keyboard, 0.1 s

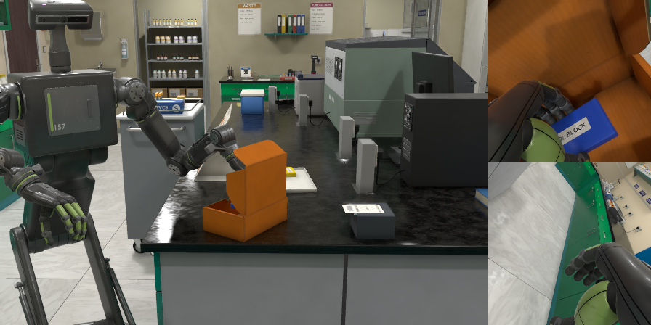R -416 459 1110, 17 95 -25, 98 -20 -9, 58, tips 14 10 124, 21 83 125, 4 83 125, -13 83 121, -27 85 109. L 3 522 1557, -4 100 -5, -87 -1 50, 51, tips 15 -12 125, 21 -78 125, 4 -79 125, -12 -79 122, -27 -88 110. Base. Camera 600, 0 25 97, 100 1 0

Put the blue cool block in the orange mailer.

R> x1 L> d5 f14 w1 e4 x15
